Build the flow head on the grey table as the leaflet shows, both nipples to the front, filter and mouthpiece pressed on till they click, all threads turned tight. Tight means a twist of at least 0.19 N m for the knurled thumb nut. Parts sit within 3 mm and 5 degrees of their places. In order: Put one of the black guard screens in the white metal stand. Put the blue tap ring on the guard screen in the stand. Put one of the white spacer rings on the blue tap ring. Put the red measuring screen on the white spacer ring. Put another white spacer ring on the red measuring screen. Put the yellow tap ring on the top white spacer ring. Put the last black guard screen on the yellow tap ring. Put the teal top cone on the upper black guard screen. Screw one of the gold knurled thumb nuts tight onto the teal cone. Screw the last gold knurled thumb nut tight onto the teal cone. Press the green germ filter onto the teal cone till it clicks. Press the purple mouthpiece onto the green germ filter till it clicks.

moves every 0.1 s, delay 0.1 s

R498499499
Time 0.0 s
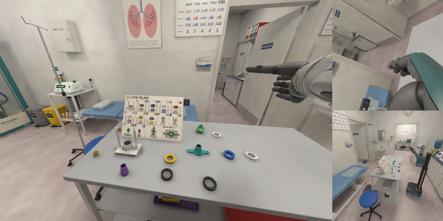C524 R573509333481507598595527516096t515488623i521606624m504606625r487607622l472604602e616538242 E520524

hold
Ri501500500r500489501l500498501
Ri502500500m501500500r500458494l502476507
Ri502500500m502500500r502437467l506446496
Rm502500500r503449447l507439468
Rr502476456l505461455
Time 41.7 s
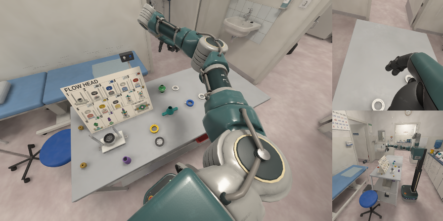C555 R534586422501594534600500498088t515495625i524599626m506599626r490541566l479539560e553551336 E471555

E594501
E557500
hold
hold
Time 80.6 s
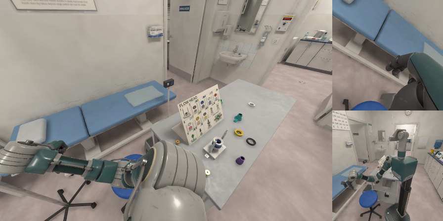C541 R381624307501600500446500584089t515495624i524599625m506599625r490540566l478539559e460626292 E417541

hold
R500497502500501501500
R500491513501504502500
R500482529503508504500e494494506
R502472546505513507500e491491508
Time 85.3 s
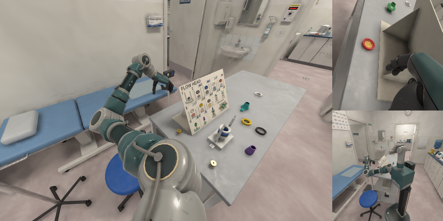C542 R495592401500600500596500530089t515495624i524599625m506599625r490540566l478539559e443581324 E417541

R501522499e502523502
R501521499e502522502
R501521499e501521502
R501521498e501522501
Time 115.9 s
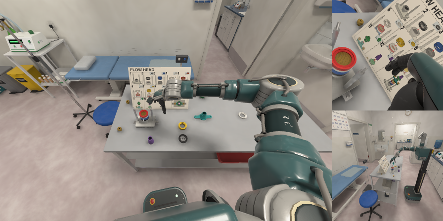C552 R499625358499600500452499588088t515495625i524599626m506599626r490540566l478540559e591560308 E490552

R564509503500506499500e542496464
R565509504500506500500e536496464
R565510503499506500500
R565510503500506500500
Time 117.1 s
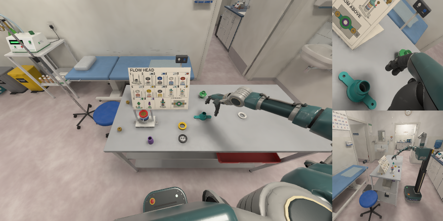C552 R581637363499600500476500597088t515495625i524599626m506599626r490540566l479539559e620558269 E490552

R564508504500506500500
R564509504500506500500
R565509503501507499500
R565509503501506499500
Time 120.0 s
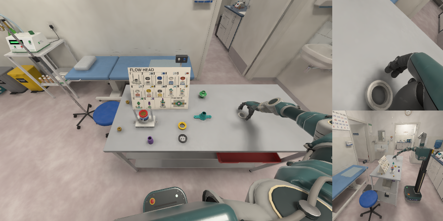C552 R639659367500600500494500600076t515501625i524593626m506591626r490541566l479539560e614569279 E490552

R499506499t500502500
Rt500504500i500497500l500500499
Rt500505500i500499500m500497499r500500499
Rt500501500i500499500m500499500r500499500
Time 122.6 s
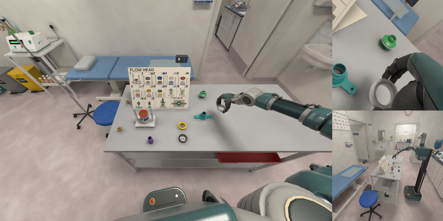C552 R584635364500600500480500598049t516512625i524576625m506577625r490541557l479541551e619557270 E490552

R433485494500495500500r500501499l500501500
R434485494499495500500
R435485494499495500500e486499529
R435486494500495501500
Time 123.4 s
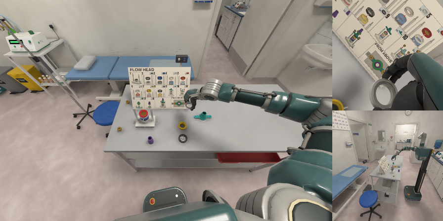C552 R530623360500600500466500594049t516512625i524576625m506577625r490542556l478542551e605559295 E490552

R435485494500495500500e463499537
R435485494500495500500e459498536
R435486494500495500500e456498534
R434485494501495500500e452497532
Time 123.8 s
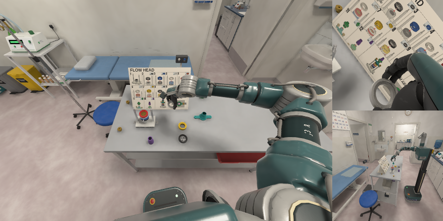C552 R503618358500600500460500592049t516512625i524576625m506577625r490542556l478542551e589559310 E490552

R434485494501495500500e449496529
R435488494500495500500e448497525
R439495494500496500500e450500520
R452513495500497500500e459510513
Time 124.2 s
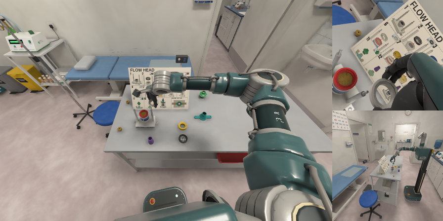C552 R477613357500600500453501588049t516512625i524576625m506577625r490542556l478542551e567557320 E490552

R467530496501498501500e470518507
R484536497
R495529499
R500518499500499500500
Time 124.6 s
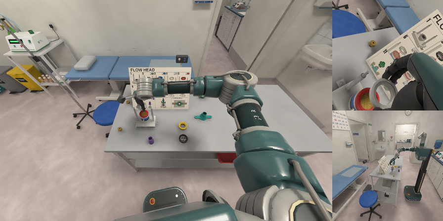C552 R465624356500600500451500587049t516512625i524576625m506577625r490542556l478542551e560564322 E490552

R500510499
R499503499500500500500
hold
hold
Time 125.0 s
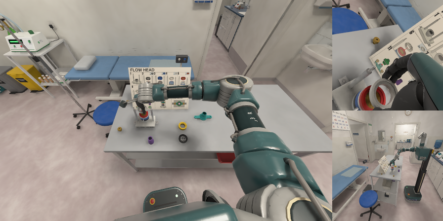C552 R465628356500600500451500587049t516512625i524576625m506577625r490542556l478542551e559566322 E490552

hold
hold
R500501499
R501501499
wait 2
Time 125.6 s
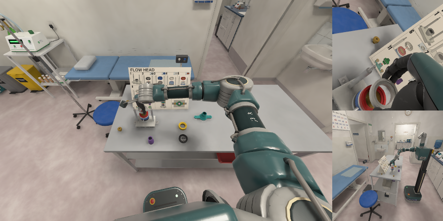C552 R466628356500600500451500587049t516512625i524576625m506577625r490542556l478542551e560566322 E490552

hold
R499503498
R499507497
R499510496
R499511497
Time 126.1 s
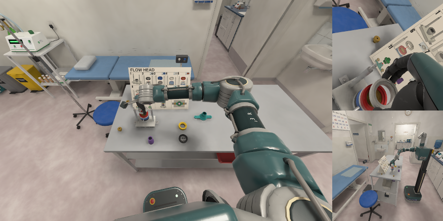C552 R466630355500600500451500587049t516512625i524576625m506577625r490542556l478542551e559567322 E490552

R499511498
R499510499
R499508499
R499507498t500513499r500501499
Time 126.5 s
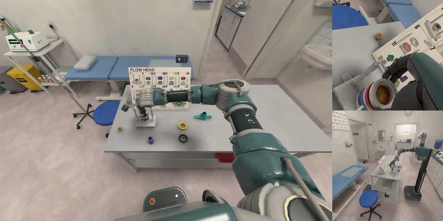C552 R466634355500600500451500587049t516512625i524576625m506577625r490542556l478542551e559570321 E490552

R499505498
R499504499
hold
hold
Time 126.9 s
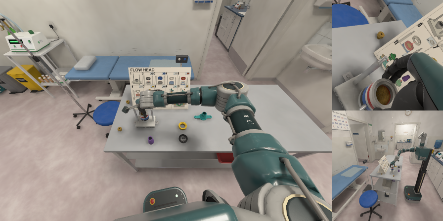C552 R465636355500600500451500587049t515512625i524575625m506577625r490543556l478542551e559571321 E490552

hold
Rt500507500i500498500m500497500
R499500499t500501500i500500501m500500501
Rt500499500i500501500m500501500
Rt500498500i500502500m500502500
Rt500498500i500502499m500502499
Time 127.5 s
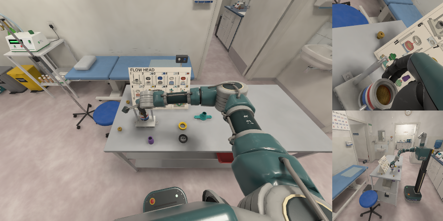C552 R465636355500600500451500587052t515510625i524577626m506578626r490543556l478542551e559571321 E490552

Rt500497500i500503500m500503500
Rt500496500i500508500m500506500r500498504l500498502
Rt500499500i500507500l501497503
R500496498m500504500r500498507l501498505
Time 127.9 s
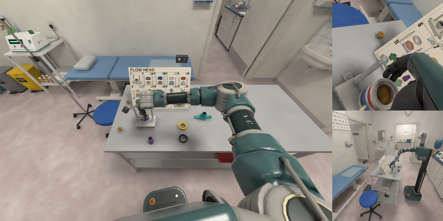C552 R465636355500600500451500587062t515507625i524584626m506584625r490541559l478540553e559571321 E490552

R501483498500501500500t500496500i500507500m500507500l500500504e502488502
R504471498500504500500t500490500i500512500m500512500r500500504l500500503e505483502
R517469497500514500500t500488500i500512500m500513500r500500502e511484500
R532477494500526499500r500500502l500500502e514490498
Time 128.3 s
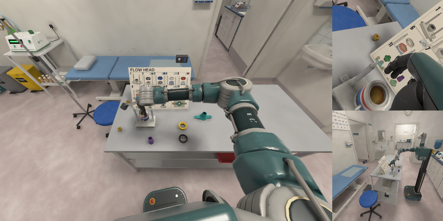C552 R469628355500600500458500591082t515499625i524596626m506595626r490541564l478539557e561566321 E490552

R542493493500534499500i500503500r500500502e516499496
R546509492500538500500l500500502
R548519492500539500500
R549520492500540499500l501500501
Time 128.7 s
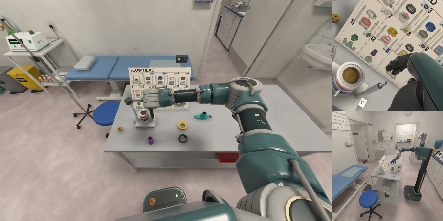C552 R487629352499600500508500600089t515495625i524599626m506599626r490541566l478539559e568569319 E490552

R548520492499540499500e510515493
R548520492499540499500e512515492
R549520492500539499500e512515491
R549521492500540499500e514518489
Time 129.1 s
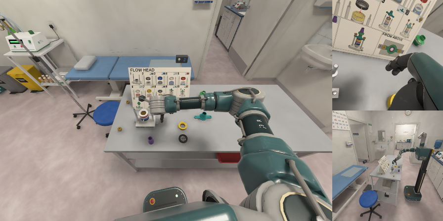C552 R507636349499600500560500580089t515495625i524599626m506599626r490541566l479539560e573575316 E490552

R549522492500540499500e514517488
R546523492499538499500e514517487
R535523494499529499500e510514490
R521522495500518499500
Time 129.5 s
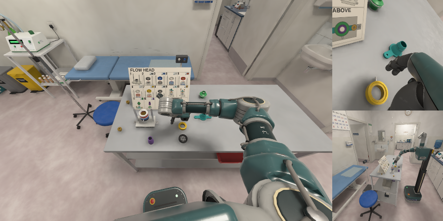C552 R525646346499600500591501540089t515495625i524599626m506599626r490541566l479539560e578581311 E490552

R510515497500509499500
R504508498500504500500
R501503499500502500500
hold
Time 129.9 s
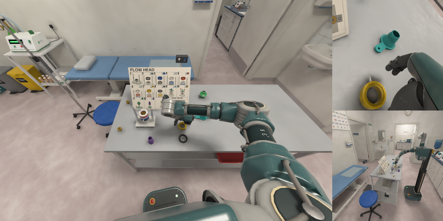C552 R528650346500600500595500532089t515495625i524599626m506599626r490541566l479539560e579584310 E490552

hold
R500505499t500502500i500498500m500498500
R501512500t500507500i500492500m500492500
R501517500t500502500i499500500m500499500
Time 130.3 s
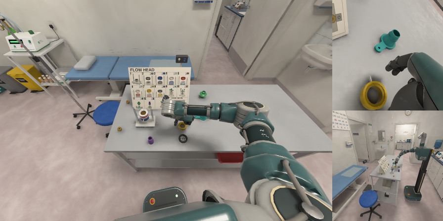C552 R529653346500600500595500532083t515497625i524596626m506596626r490541566l479539560e579585309 E490552

R500518500t500505501i500498500m500498500r500500499l500500499
R500518499t500502500i500497500m500497500r500499500l500499500
R500516499i500496500l500499500
R499512498i500497500m500495500r500500501l500500501
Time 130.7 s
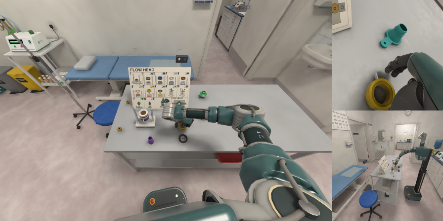C552 R529660346500600500595500532075t515502625i524592626m506592626r490540566l479539559e577588308 E490552

R499507499t500501500i500497500
Rt499502500m500498500
hold
hold
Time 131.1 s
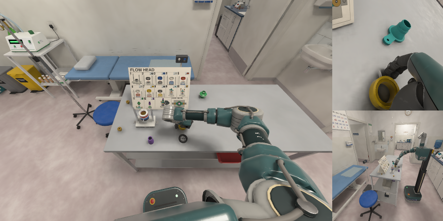C552 R529662346500600500595500532071t515503625i524589626m506589626r490540566l479539560e577589308 E490552

Rt500499500m500499500l500500499
Ri500499500m500498500
R499500499t500505500i500494500m500492500
Rt500509500i500489500m500488500
Ri500489500m500488500
Rt500508500i500489500m500495500
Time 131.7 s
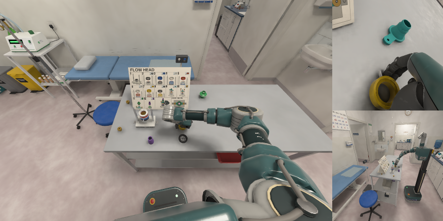C552 R529662346500600500595500532053t515510625i524579626m506578626r490540566l479539559e577589308 E490552

Rt500508500i500495500m500495500
Rt500499499i500500499m500498499
Rt501503499i500498499m500495498r500500498l500500499
Rt501508499i499496499m500494498r500500497l501500497
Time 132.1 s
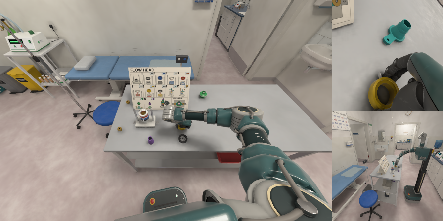C552 R529662346500600500595500532051t515510624i524576625m506576625r490540566l478539559e577589308 E490552

Rt501510500i500495500
Rt500513499i500494499m500493499r500500497l501501497
Ri500493499r500500497
Rm500492499r500500497l500500498
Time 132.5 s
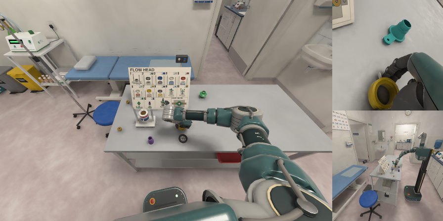C552 R529662346500600500595500532048t515511624i524574625m506575625r490540562l479540555e577589308 E490552

Rr500500497l500500498
R499497499l500500498
R499485499500499500500r500501497l500501498e503491503
R497470499500496500500e506484504
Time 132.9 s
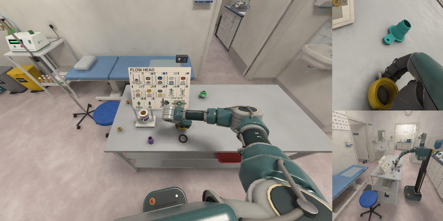C552 R529660346500600500595500532048t515511624i524574625m506575626r490540559l479540553e577588308 E490552

R491459500500486500500e508478505
R484456500500475500500r499501498l500501499e509476505
R479463501500467500500e509475505
R477473501500463500500
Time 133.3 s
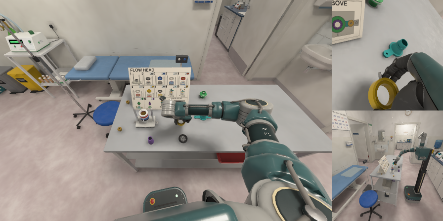C552 R523644347500600500580500560048t515511624i524574625m506575626r490542557l478541552e581579311 E490552

R477479502501462500500
R477481502501462500500r500502499l500500499
R477481502500462500500e511481498
R476482501500462500500e512481497
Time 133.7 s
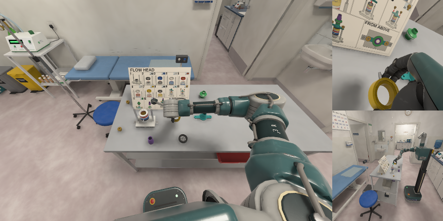C552 R514636348500600500538500593048t515511624i524574625m506575626r490543556l478541551e585571310 E490552

R476481501500462500500e513482496
R477482501500462500500e513483495
R477481502500462501500
R476481502500462501500
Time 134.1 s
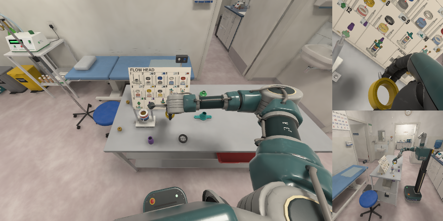C552 R505629349501600500484500599048t515511624i524574625m506575626r490543556l478541551e589564309 E490552

R476481502500462501500
R476481502500462501500
R477481502500462501500e499483502
R477482501500462501500e495481505
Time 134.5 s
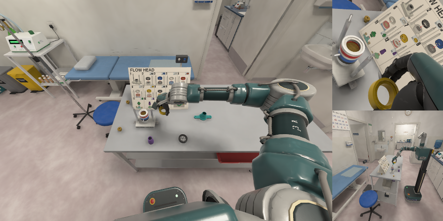C552 R495622350501600500435501576048t515511624i524574625m506574626r490543556l478541551e590558309 E490552

R476482502500462501500
R476482502500462500500
R476480503500462500500
R476481502500462500500
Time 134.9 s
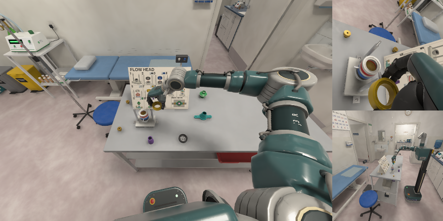C552 R486613352501600500405501532048t515511624i524574625m506574626r490543556l478541551e583553313 E490552

R476481502500461501500
R476482501499461501500
R476482501500461501500
R476482501500461500500e451502516
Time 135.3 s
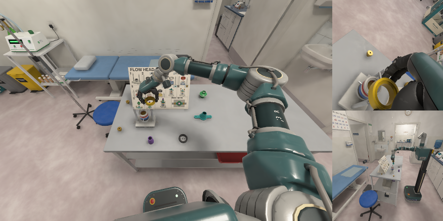C552 R477606353500600500403500478048t515511624i524574625m506574626r490543556l478541551e569556320 E490552

R476484501500461500500e446497514
R476490501500463500500e442498511
R480510500501468500500e447508507
R484528500501474500500e455515502
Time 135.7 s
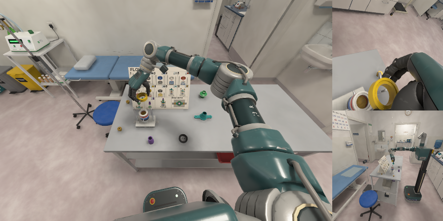C552 R468604354499600500426499432048t515511624i524574625m506574626r490543556l478541551e548557324 E490552

R492542500500485500500e470519500
R497543500500494500500
R500538499
R500529498
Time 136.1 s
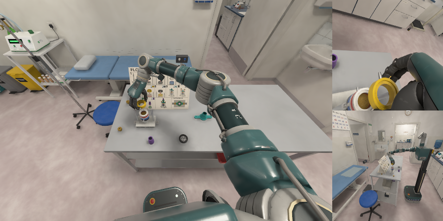C552 R466621354499600499437499423048t515511624i524574625m506574626r490543556l478541551e540565324 E490552

R499518498
R499510499
R499503499
hold
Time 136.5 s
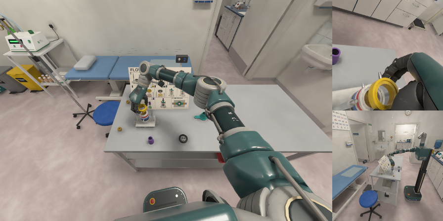C552 R466626354499600500437499423048t515511624i524574625m506574626r490543556l478541551e539568323 E490552

hold
hold
R500502498500501500500
R501506498500502500500
R501509498
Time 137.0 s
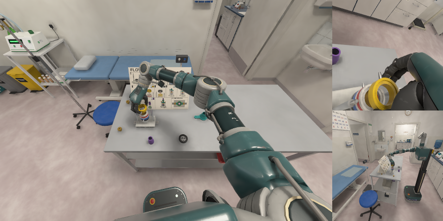C552 R466627354499600500436499423048t515511624i524574625m506574626r490543556l478541551e540569323 E490552

R500510498501501500500
R499510498501501500500
R500510498
R500508499
